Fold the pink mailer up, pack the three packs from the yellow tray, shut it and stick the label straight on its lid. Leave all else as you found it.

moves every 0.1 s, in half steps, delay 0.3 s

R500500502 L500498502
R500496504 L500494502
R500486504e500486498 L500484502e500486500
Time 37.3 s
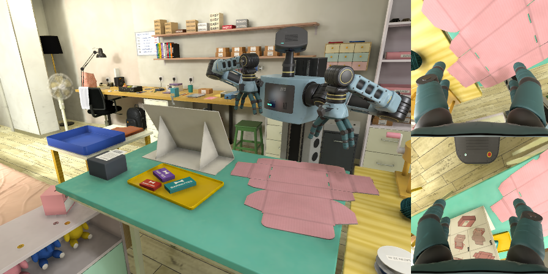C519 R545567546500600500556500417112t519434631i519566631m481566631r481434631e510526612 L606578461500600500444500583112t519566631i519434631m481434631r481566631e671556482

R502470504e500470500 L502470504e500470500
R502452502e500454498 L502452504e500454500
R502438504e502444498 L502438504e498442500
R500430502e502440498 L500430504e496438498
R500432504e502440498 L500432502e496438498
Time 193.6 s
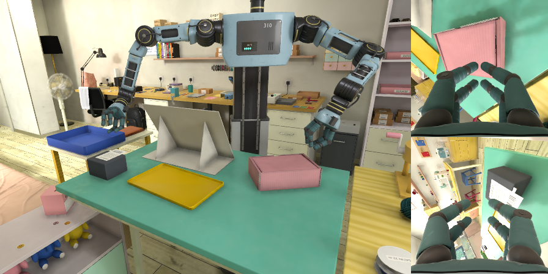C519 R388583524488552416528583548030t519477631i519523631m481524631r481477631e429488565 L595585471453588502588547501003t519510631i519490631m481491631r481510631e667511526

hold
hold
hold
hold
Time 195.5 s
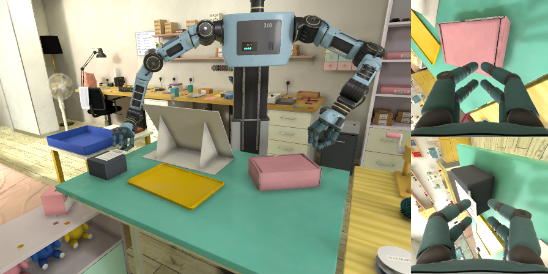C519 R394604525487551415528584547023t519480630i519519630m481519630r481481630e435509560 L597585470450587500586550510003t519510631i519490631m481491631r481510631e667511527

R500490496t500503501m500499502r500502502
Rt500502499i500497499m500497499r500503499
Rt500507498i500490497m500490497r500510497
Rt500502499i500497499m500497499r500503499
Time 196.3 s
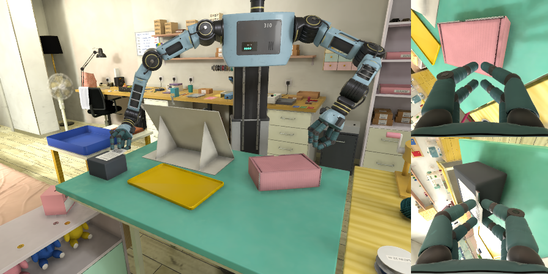C519 R393604519487552415528584547006t519487630i519510629m481510629r481489629e435508559 L597585469450587500586550510003t519510631i519490631m481491631r481510631e667511527

Rt500497501i500497501m500497501r500503501
Ri500495500m500495500r500505500
Rt500500501i500498500m500497500r500503500
Rt500506498i500495497m500494497r500506497
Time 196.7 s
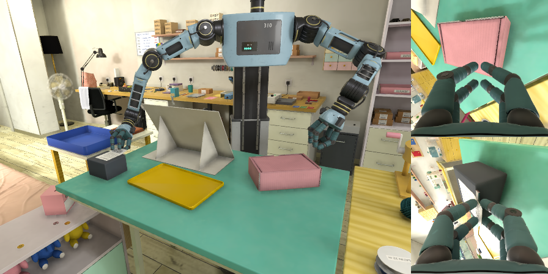C519 R393604519487552415528584547003t519489631i519508631m481510631r481491631e435508559 L597585470450587500586550510003t519510631i519490631m481491631r481510631e667511527

Rt500510496i500490494m500488494r500511494
R502496502t500511495i500487492m500484491r500515492
R502482502t500509496
R502462502i500489494m500486492
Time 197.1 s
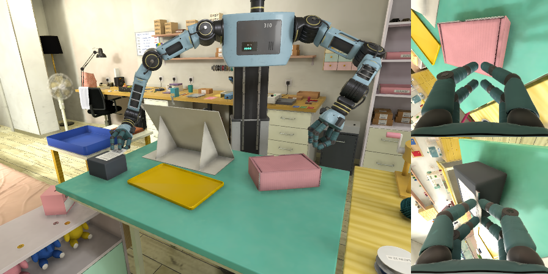C519 R393604519488552415528584547000t519488631i519505631m481507632r481493631e435508559 L597585469450587500586550510003t519510631i519490631m481491631r481510631e667511527

R502440500
R498418496t500506498i500486493
R494398488t500502499i500482490m500487493r500515492
R491390480t500503499i500484491 L504500502
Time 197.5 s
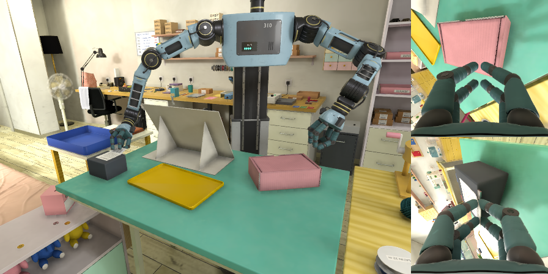C519 R393602519488552415529583547000t519494629i519507631m481506630r481494630e433503560 L596585469450587501586549510003t519510631i519490631m481491631r481510631e667511527

R490412482t500504498
Ri500486492
hold
hold
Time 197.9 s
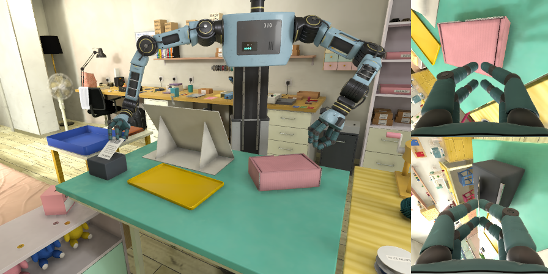C519 R392587517487552416528584547000t519492629i519504630m481505630r481494630e429487565 L597585470450587500586550510003t519510631i519490631m481491631r481510631e667511527

hold
hold
R507462472494494504500
R514426444490488506500
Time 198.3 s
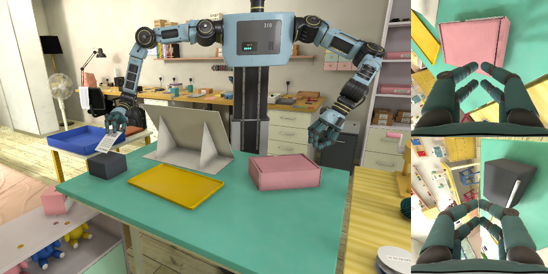C519 R391582516487552415528584547000t519492629i519504630m481505630r481494630e429484566 L597585470450587500586550510003t519510631i519490631m481491631r481510631e667511527

R522396419488482508500
R532388411488480508500
R553392407488480508500
R573404408488482508500e511450536
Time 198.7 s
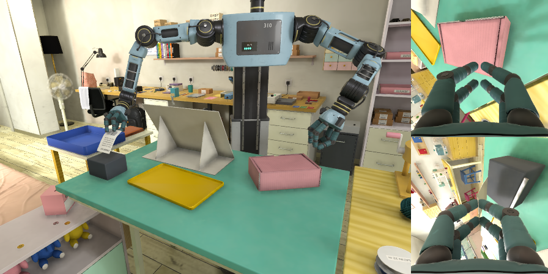C519 R392577511489549414525585545000t519492629i519504630m481505630r481494630e429479569 L597585470450587500586550510003t519510631i519490631m481491631r481510631e667511527

R596422413488484506500 Le502494496
R614440419490486506500
R630456430492490504500
R640472436494492504500
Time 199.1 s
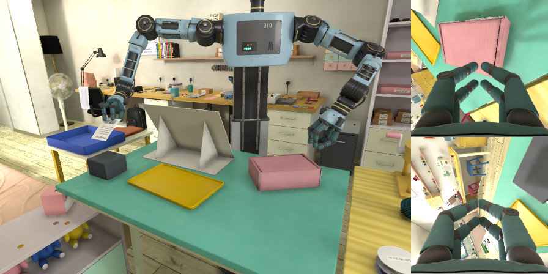C519 R398563498495544411519588543000t519492629i519504630m481505630r481494630e430472572 L597585470450587500586550510003t519510631i519490631m481491631r481510631e667511527

R646480440496492502500
R648486442
R648486444498494502500
R650488444498494502500
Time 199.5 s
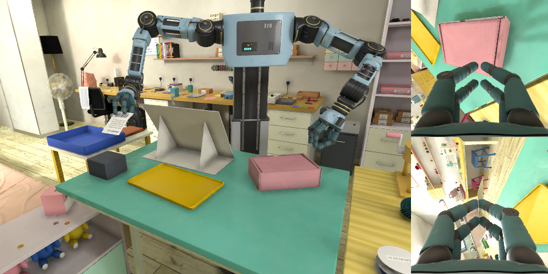C519 R416555486499540408514591540000t519492629i519504630m481505630r481494630e431469576 L597585470450587500586550510003t519510631i519490631m481491631r481510631e668511527

R648488446498494504500
R648488446498494504500t500504499i500485491
R648488446498494504500
R648488446498494502500
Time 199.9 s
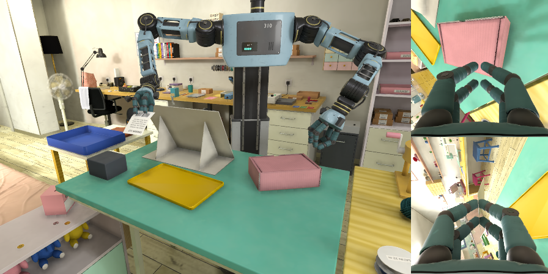C519 R438553477501539408512591539000t519492629i519504630m481505630r481494630e431471575 L597585470450587500586550510003t519510631i519490631m481491631r481510631e668510527

R646488446498494502500
R646488446498494502500
R646488446498494504500
R646488446e525586399
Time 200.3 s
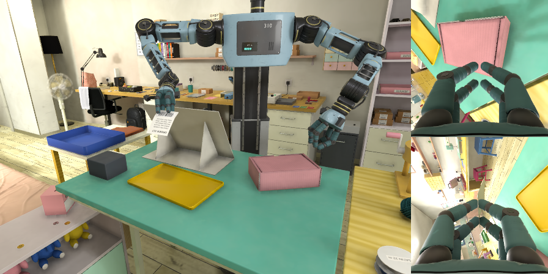C519 R464551467503537407509592538000t519492630i519504629m481505630r481494630e429482564 L597585470450587500586550510003t519510631i519490631m481491631r481510631e668510527

R646490446498496504500e537584389
R647490448498494502500
R649496458498492502500
R651506470500490500500
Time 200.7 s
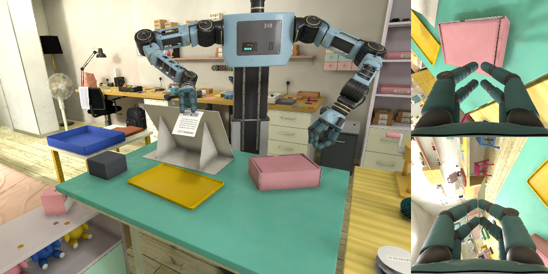C519 R483549459504537407507593537000t519492630i519504629m481505630r481494630e431491554 L597585470450587500586550510003t519510631i519490631m481491631r481510631e668510527

R648518492502488500500
R646532512504484498500
R637548536506482498500
R629558554508480496500
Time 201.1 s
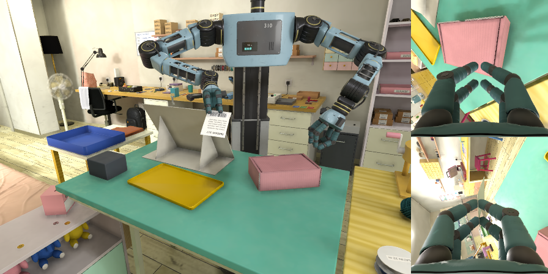C519 R509549451508536407504593537000t519492630i519504629m481505630r481494630e441507534 L597585469450587500586550510003t519510631i519490631m481491631r481510631e668510527

R620566565510478496500
R616570573510476494500
R612572577510476494500e558550486
R612574579510476494500
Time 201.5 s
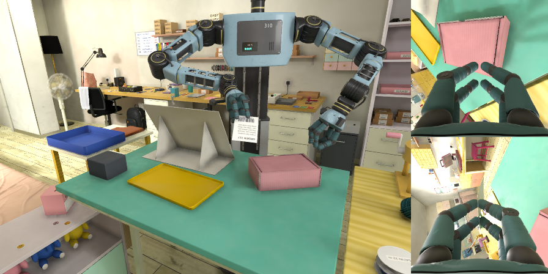C519 R531557456516539409502592540000t519492630i519504629m481505630r481494630e452517527 L597585469450587500586550510003t519510631i519490631m481491631r481510631e668510527

R610574577510476494500
R608578577512476494500m500488494r500516491
R596590569510480496500
R578598558510484496500
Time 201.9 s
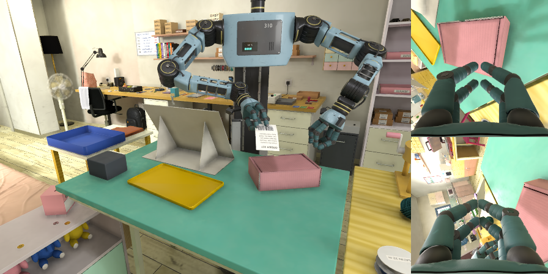C519 R546566466527543414499590544000t519492630i519504629m481505630r481494630e459523525 L597585470450587500586550510003t519510631i519490631m481491631r481510631e668510527

R549578537506488498500
R525546523
R508520510
hold
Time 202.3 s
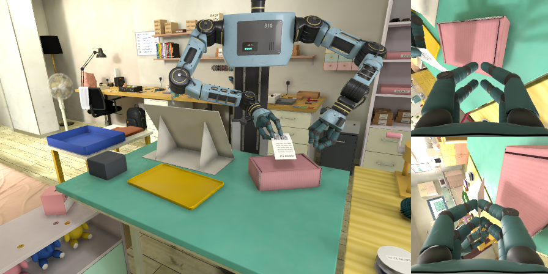C519 R563582477538546420496587549000t519492630i519504629m481506630r481494630e471532526 L597585470450587500586550510003t519510631i519490631m481491631r481510631e668510527

hold
hold
hold
hold
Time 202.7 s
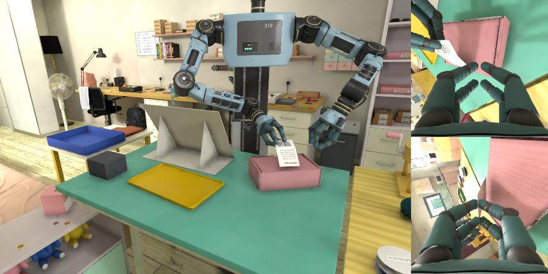C519 R566586479540547421495587550000t519492630i519504629m481506630r481494630e472533527 L597585469450587500586550510003t519510631i519490631m481491631r481510631e668510527

R496498502
hold
hold
hold
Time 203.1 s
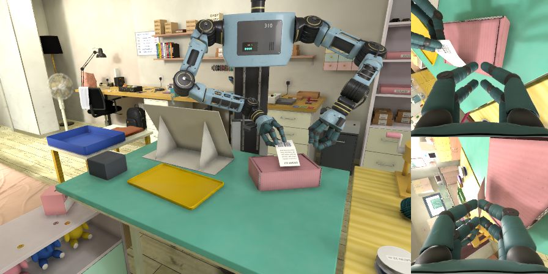C519 R566586479540547422495587550000t519492630i519504629m481506630r481494630e472533527 L597585470450587500586550510003t519510631i519490631m481491631r481510631e668510527

hold
R496512504500500492500 L478504497
R494526508502498488500 L458508493
R492536514502498488500 L440512488
R491536520504498492500 L432514488
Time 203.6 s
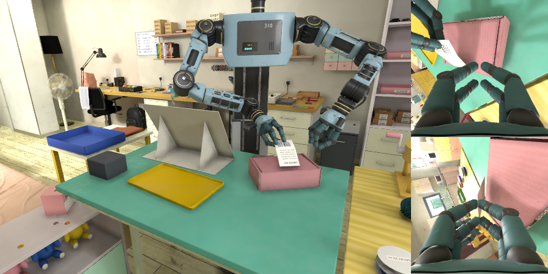C519 R565586479540547422495587550000t519492630i519504629m481506630r481494630e472533527 L597585470450587500586550510003t519510631i519490631m481491631r481510631e667511527

R493536524 L430514488
R495538526506500498500 L434514488498498500500
R499538524506500500500 L450508491
R499538520506500500500 L466508497
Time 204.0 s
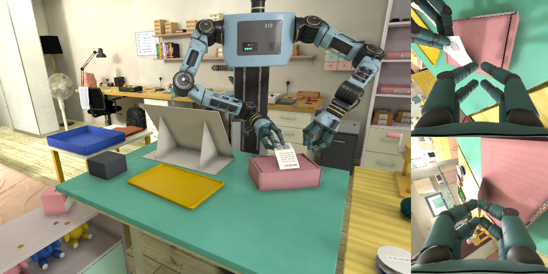C519 R564591481543546422500586551000t519492630i519504629m481506630r481494630e471535530 L589587468450587501586550510003t519510631i519490631m481491631r481510631e662514522

R500528516 L462520503
L448540511
R498506506502500500500 L440562512
R498502502 L444574510
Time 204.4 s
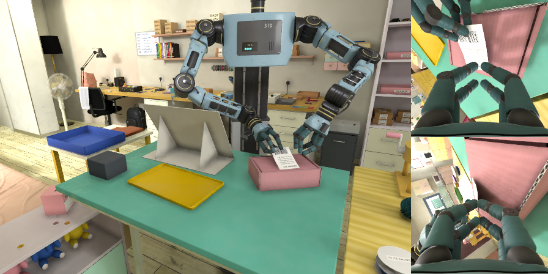C519 R564597484543548424500584554000t519492630i519504629m481506630r481494630e472536531 L581589466450587500586550511003t519510631i519490631m481491631r481510631e657517520

L462566507
L480550505
L492530504
hold
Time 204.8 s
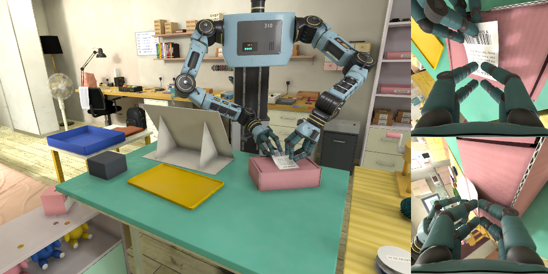C519 R564599485543549424500584554000t519492630i519504629m481506630r481494630e473537532 L573598467450587500586550511003t519510631i519490631m481491631r481510631e650522518

Lt500504502r500504502
Lt500506503r500506503
R500496502500498500500 Lt500507503r500507503
Lt500508504r500508504
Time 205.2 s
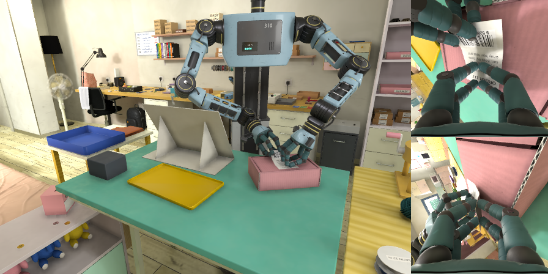C519 R564599484543549424500584555000t519491630i519503629m481506630r481494630e473536532 L572602467450586500586550511000t519505629i519490631m481490631r481505629e648524518

Lt500509504r500510504
Lr500511505
Lt499510504r500511505
R498494502506500500500 Lt499511504r500512505
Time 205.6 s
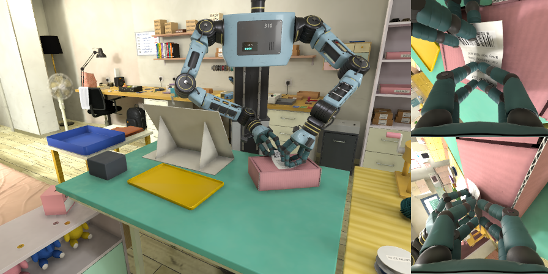C519 R564599484543550425499584555000t519491630i519503629m481506630r481494630e473536531 L572602467450586500586550511000t519505629i519490631m481490631r481505629e648524518

R498490502510500500500t500504499i500489494m500491496r500512493 Lt499511505r500513505
R500490502510498500500t500501500i500496498m500497499r500504498 Lt499512505r500514505
Rt500499500i500501500m500501500r500499500 Lr500514505
Rt500497499i500503500m500503499r500496500 Lt499513504r500515505
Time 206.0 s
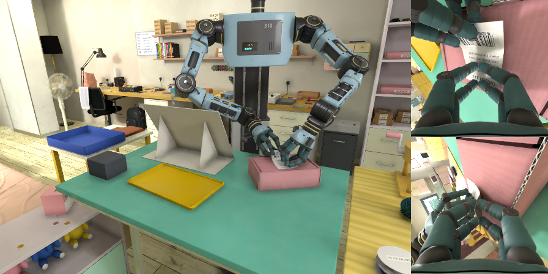C519 R564599484543551425499583556000t519491630i519503629m481506630r481494630e472536531 L571602467450586500586550511000t519506630i519490631m481490631r481506630e648524518

Rt500495499i500505500m500504499r500494500 Lr500515505
R500496504t500494500i500510501m500505499r500492501 Lt499513504r500516505
Rt500496501m500504499
Rt500499501m500502499r500496501 Lt500513504r500516505
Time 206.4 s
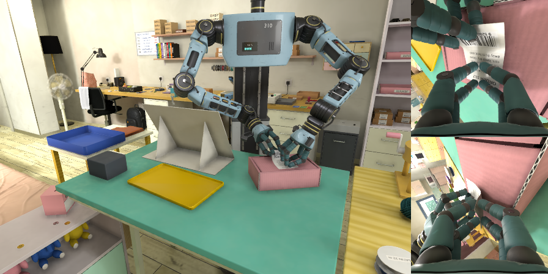C519 R564598484543553427498581559001t518488630i519506630m481511632r481493630e472535530 L571601467450586500586550511002t519508631i519490631m481490631r481507630e648524518

R500496504t500499500i500505500m500502498r500496500 Lr500517505
R496492514504500500500t500499500i500503500
R493488524506500500500r500497500
R489486536508500500500m500497498 Lr500518506
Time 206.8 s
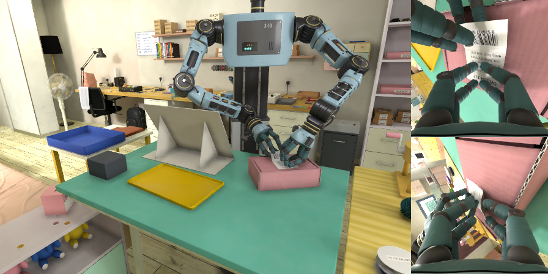C519 R564598484543553427498581559015t518484631i519515631m481519632r481486631e472535530 L571601467450586499586550511003t518509631i519490631m481490631r481507630e648524518

R487482544510498500500t500497500i500503500m500497497r500497500
R483474546512498500500m500496497e470484499 Lt499512503r500519506
R481462543514498502500m500494497 Lr500520506
R469434537522498507500
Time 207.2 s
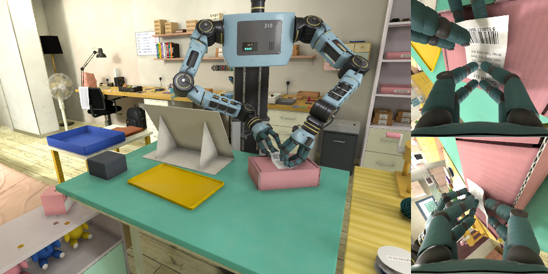C519 R563597486542555428498580560018t518483631i519517631m481523632r481483631e470535531 L571601468449586500586550511003t519510631i519490631m481490631r481507630e648524518

R455402523528502511500t500493500i500507500m500501498r500493500 Lr500521506
R448382499530504517500t500481500i500519500m500518501r500481500 Lt499511503
R449372481529508519500t500471500i500530500m500530501r500470500 Lr500522505
R451370463525510521500t500465500i500537500m500538501r500463500
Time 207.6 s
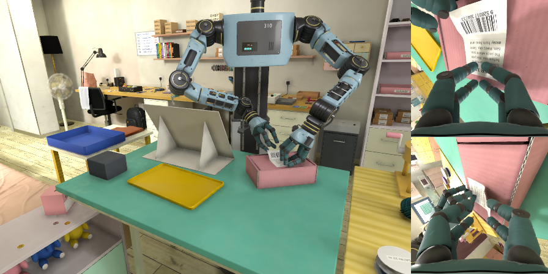C519 R560590493541562433497575567023t518480631i519520631m481520630r481481631e464530529 L571601468449586499586550510004t519510631i519490631m481490631r481507631e648524518

R453376453523512521500t500474501i500528501m500529501 L504514500
R459400453520510517500t500485500i500521499m500521499r500479499 L504510500t499510503r500522505
R465430457516506512500t500492499 L504504500r500523505
R471454461512504508500i500505499 L504498500t499509503
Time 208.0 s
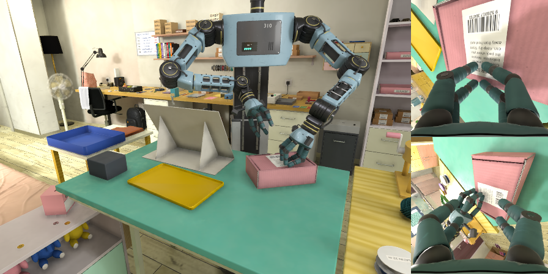C519 R552574491534573441494565576077t518452632i519546632m481545632r481455632e458522525 L571601468450586499586550510005t519511631i519490631m481490631r481508631e648524518

R475466463510502506500 L506490502r500522505e508488496
R475470463510502504500m500501500 L506470506t499506502r500521505
R477472465510502504500 L504454516t499503501r500518504
R475470465510502502500 L501456538t500496499r500513503
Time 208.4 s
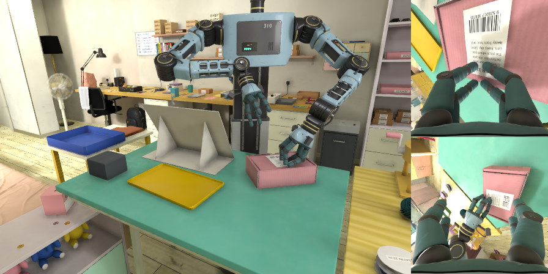C519 R546561484525581447493556582112t518435631i519566631m481565631r481434631e456513519 L570600467450586499586550510008t518514633i519490631m481490631r481511631e648523518

R475472467510502502500 L496470560t501492497r500497499
R473470467510502502500 L494488578t501492497r500485496
R475472469508500502500 L492500582r500483496
R481480477506500502500 L494514562r500487496
